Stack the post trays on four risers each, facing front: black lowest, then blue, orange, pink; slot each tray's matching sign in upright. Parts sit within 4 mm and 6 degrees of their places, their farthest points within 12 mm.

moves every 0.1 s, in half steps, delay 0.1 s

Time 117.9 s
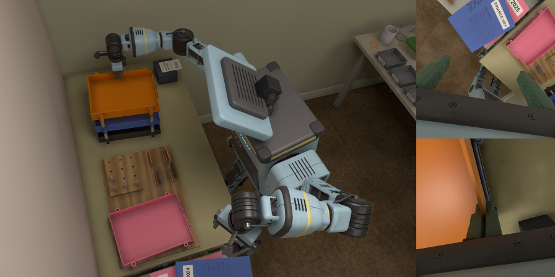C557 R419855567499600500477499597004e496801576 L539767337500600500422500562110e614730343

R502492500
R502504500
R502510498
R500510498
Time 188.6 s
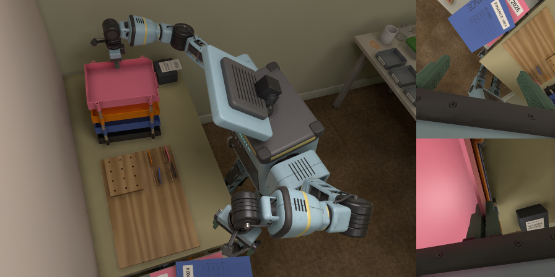C557 R420834564500600500478500598004e494793576 L539767337500600500422500562110e614730343

R500498498
R500498498
hold
hold
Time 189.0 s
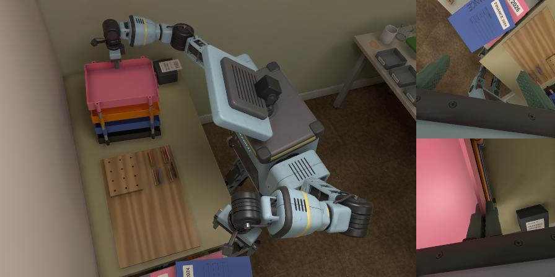C557 R420835564500600499478501598004e495793576 L539767337500600500422500562110e614730343

R502498498
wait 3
R502500498498500498500
R500504498500500498500
R500512498500500500500
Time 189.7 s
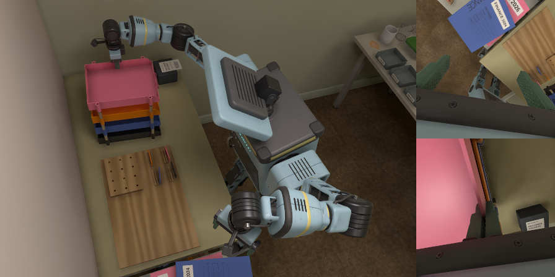C557 R420835564500600500478500598004e495793576 L539767337500600500422500562110e614730343

R502518500e505496505
R502518500
R500516500
hold
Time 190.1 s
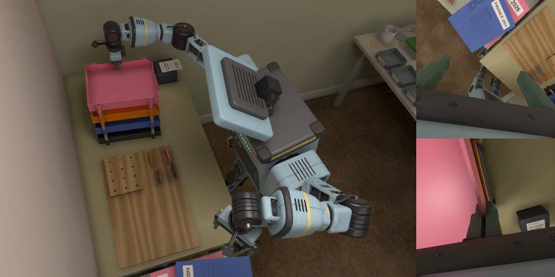C557 R420837564500600500478500598004e495793576 L539767336500600500422500562110e614730343

hold
R500508500
R500502500
R500500500
hold
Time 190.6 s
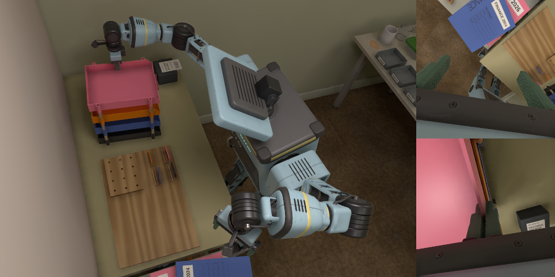C557 R420837564500600500478500598004e495793576 L539767336500600500422500562110e614731343

hold
hold
R500502498502500500529
hold
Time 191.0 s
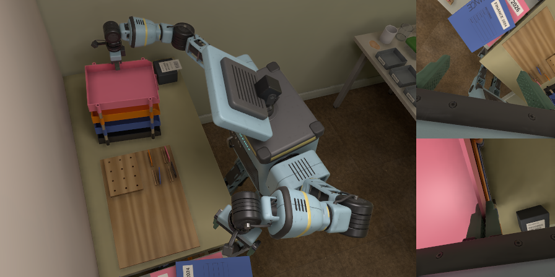C557 R420837564499600500478500598005e495793576 L539767337500600500422500562110e614731343

hold
hold
R500496500
R500480500
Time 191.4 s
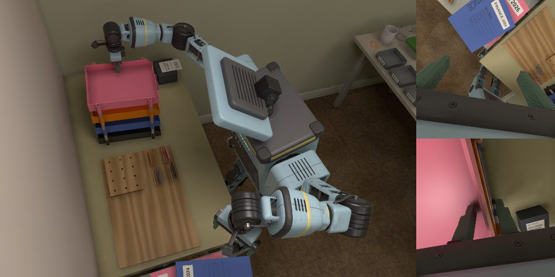C557 R420837564499600501478499598033e495793576 L539767337500600500422500562110e614730343

R500460500
R500436500
R503422494500500502500
R508432469497500508500
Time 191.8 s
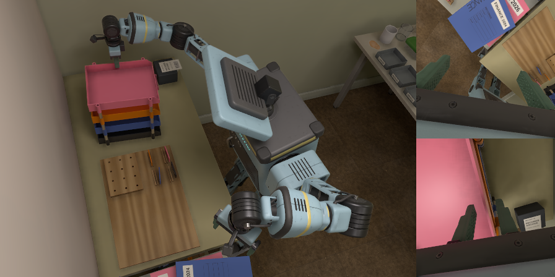C557 R420826564499600501478499598033e494791575 L539767337500600500422500562110e614730343

R512456439496500516500
R517476413495500524500
R521488398492500529500
R525496388490500531500
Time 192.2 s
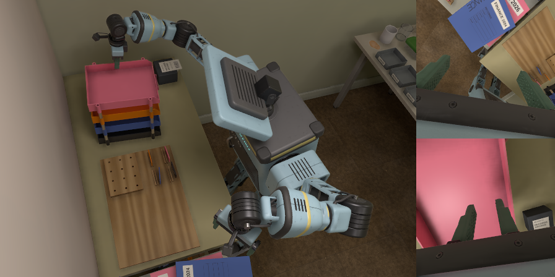C557 R423818549485599498478499598033e496790577 L539767337500600500422500562110e614730343

R525500388490500531500
R523502388490500529500
R522502394493500525500
R519500418494500517500
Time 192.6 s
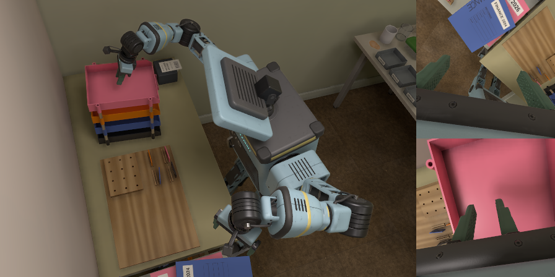C557 R428817525463593492478500598033e500791580 L539767337500600500422500562110e614730343

R513500445497498510500e489496493
R506500472
R501500490
hold
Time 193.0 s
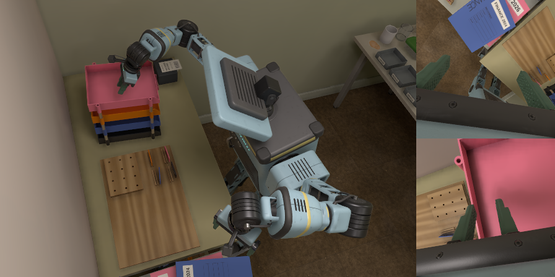C557 R431817515457590490478500597033e498790579 L539767336500600500422500562110e614731343

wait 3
R500500502
hold
R500500502
hold
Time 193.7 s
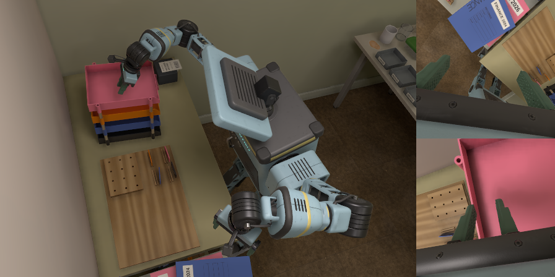C557 R431818515458590490478500597033e498790579 L539767337500600500422500562110e614731343

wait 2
B496499498
B486497493
B471494485
B457491479
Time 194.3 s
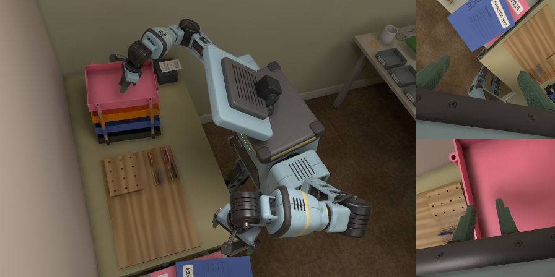C557 R433818519458590491479500598033e501790581 L539768338501600500423500563110e615731344

B448490474
B444489472
B444489472
B450490475
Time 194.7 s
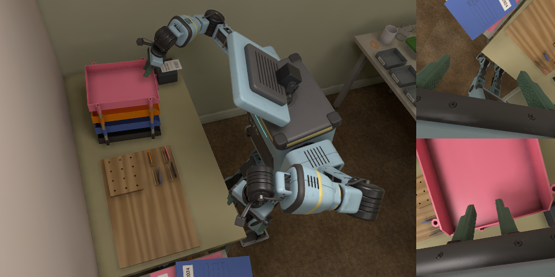C557 R459817545457590494487500599033e528790599 L550767357500600500428500569110e624731354

B461493480
B475495487
hold
hold
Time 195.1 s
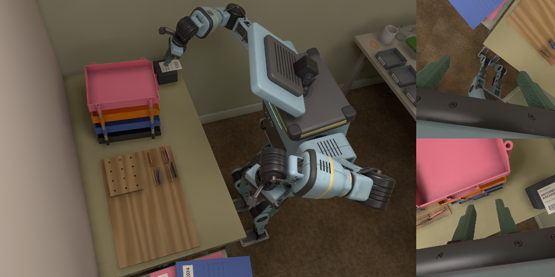C557 R477817560456590496492501600033e551790612 L559767368500600500432500573110e632731363

R490504496
hold
hold
hold
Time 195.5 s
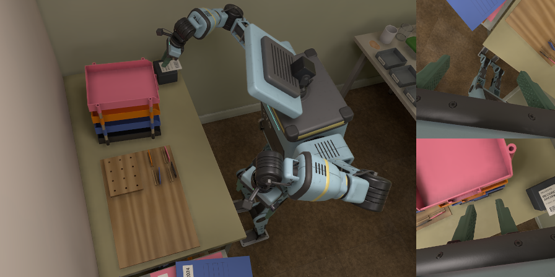C557 R475818559457590496492500600033e551791612 L556767366500600500432500573110e632731362

hold
hold
hold
hold
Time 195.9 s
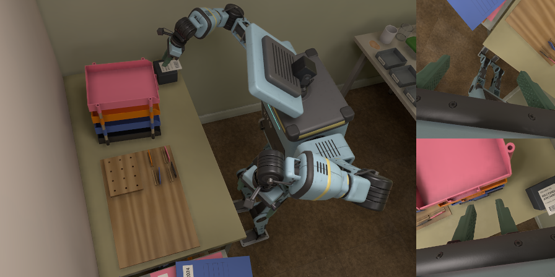C557 R475818559457590496492500600033e551790612 L557767367500600500432500573110e632731362

R506512486500498502540
R507528466500498504540
R511546442500496508540
R517560424498494510527
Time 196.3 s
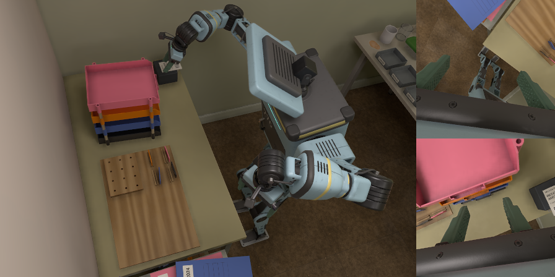C557 R476821554455589496491500600062e551791612 L557767367500600500432500573110e632731363

R521568414498492512500
R521568414498492514500
R519570414498492514500
R519570412496492514500
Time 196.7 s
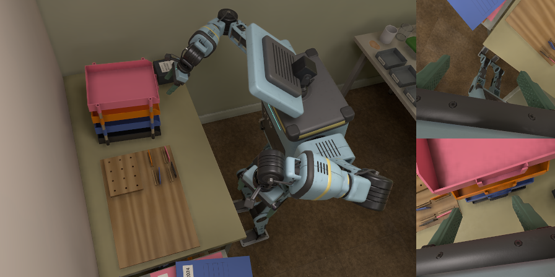C557 R480836536447584492485500599082e546795609 L557767367500600500432500573110e632731362

R521568412496492514500e453530459
R521568412498492514500e451538455
R519568412498490516500e453548447
R521570412496490514500
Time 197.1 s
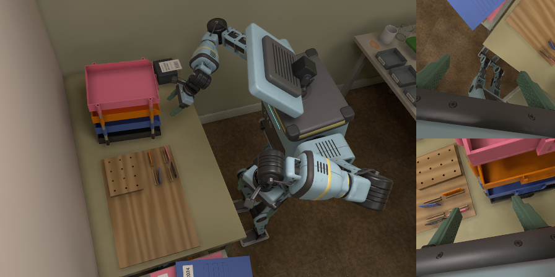C557 R485851517439578487479500598082e536803600 L557767367500600500432500573110e632731363

R521568412496492514500
R521568414496492516500
R521566412496492516500e471564428
R521566412496492514500
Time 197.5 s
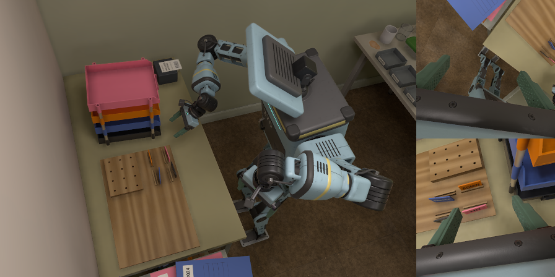C557 R489866498432571481473500596082e527816586 L557767367500600500432500573110e632731363

R521568412496492512500
R521568414496492512500
R521566414496492512500e499558422
R521564418496494510500e503552422
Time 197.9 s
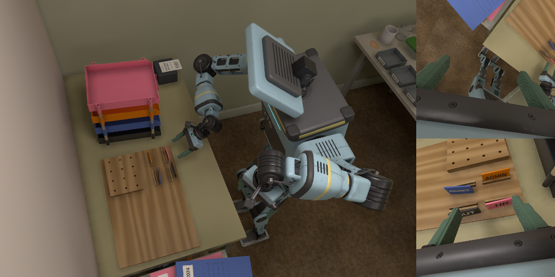C557 R494881479427563475468500595082e524831569 L557767367500600500432500573110e632731363

R517550436498496506500e505540438
R511534456e505526458
R506516480e502510480
hold
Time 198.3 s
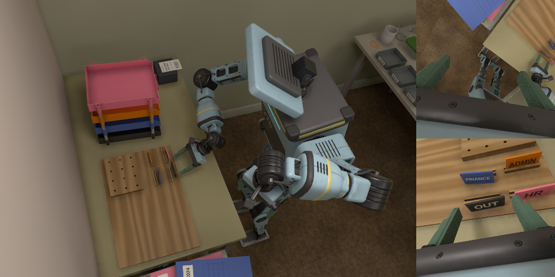C557 R497890466425560473465499594082e525839555 L557767367500600500432500573110e632731362

hold
R500500500
R498502498
R488504496
R478508494
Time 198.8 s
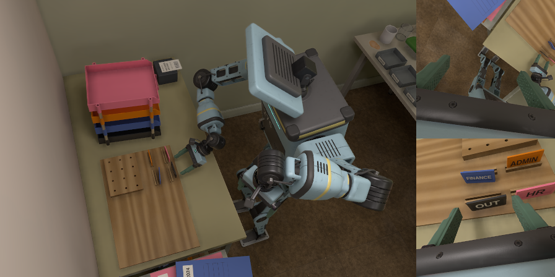C557 R497891466425560473465499594082e525840554 L557767367500600500432500573110e632731363

R472514492498500500500
R470520490
R474520490
R480516492
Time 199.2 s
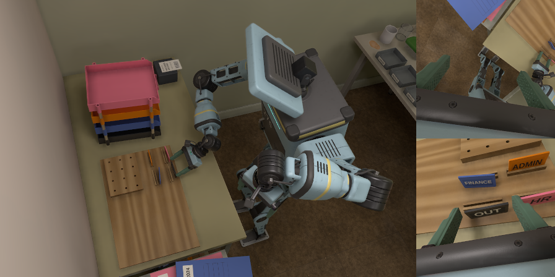C557 R491894464425560472465500594082e525840553 L557767367500600500432500573110e632731362

R490508496
hold
hold
R500500500500500500460
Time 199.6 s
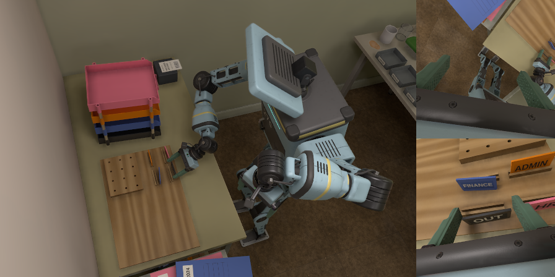C557 R488896463425560472465500594082e525841552 L557767367500600500432500573110e632731362

R500500500500500500460
R500500500500500500460
R500500500500500500490
R500500500500500500490
R500500500500500500490
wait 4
R500486500e492488500
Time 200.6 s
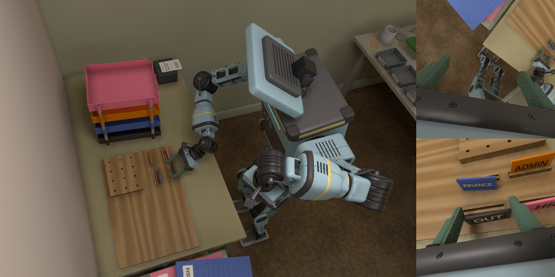C557 R488896463425560472465500594074e525841552 L557767367500600500432500573110e632731362

R502470502
R512468506
R518478514
R511488540500502500500
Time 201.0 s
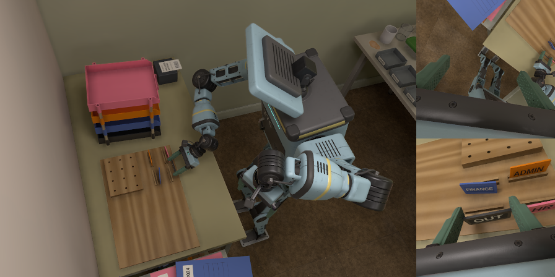C557 R489891464425560472465500594074e524838553 L557767367500600500432500573110e632731362

R497496566500504500500
R485502588500504500500e509478578
R480502600500504500500e513468586
R476500604500506500500e519464590
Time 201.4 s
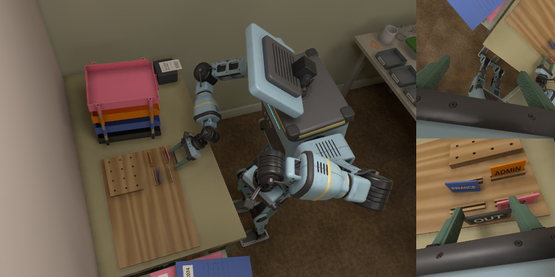C557 R490890477425560474467500594074e525836565 L557767367500600500432500573110e632731362

R476500604e527464586
R474502604500504500500e531464584
R472502604500506500500e533462578
R474500604500506500500e535460571
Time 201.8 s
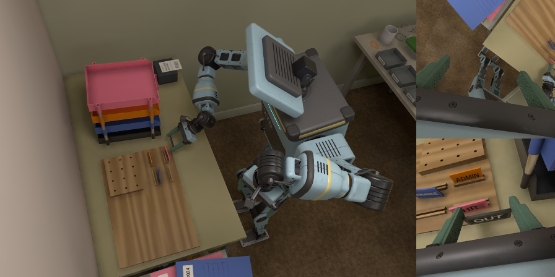C557 R484890499424560476470500595074e531828583 L557767367500600500432500573110e632731362

R472498604500506500500
R472500604
R468502603500504500500
R466502601500506500500
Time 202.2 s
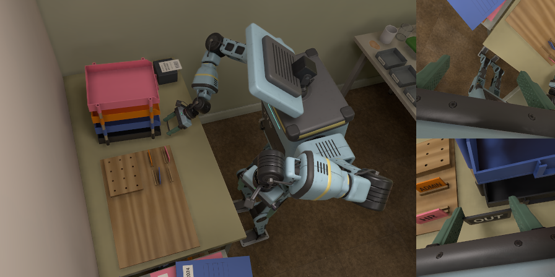C557 R478890522423560479474500597074e539820598 L557767367500600500432500573110e632731362

R461500597
R459500579500502500500e518470524
R459500557500502500500
R460498527
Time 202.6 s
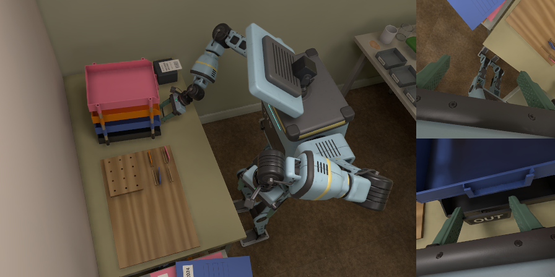C557 R471890542423560481476500597074e546813606 L557767367500600500432500573110e632731362

R468500504
R482500494
hold
R498498500
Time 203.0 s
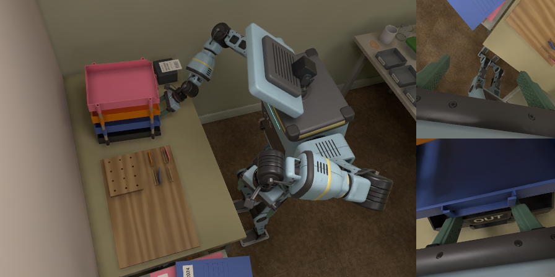C557 R464890545423561481477500597074e544812605 L557767367500600500432500573110e632731362

hold
hold
R500500498500502500500
R500502498
R500506498500502500500
